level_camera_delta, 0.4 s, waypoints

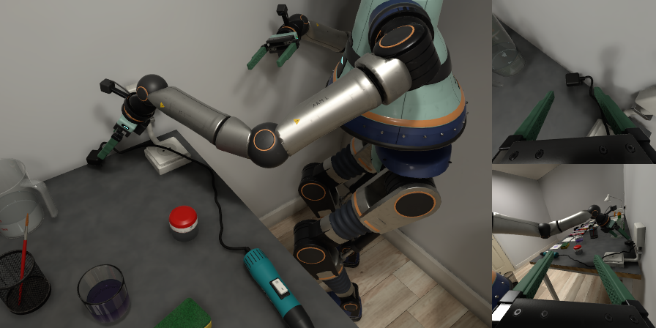R 51 508 946, -45 7 -89, -83 34 45, 80. L -340 627 764, -62 77 17, 20 -6 98, 80. Camera 721, 0 68 74, 100 0 0

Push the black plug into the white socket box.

R500500500 L486515502499499501473
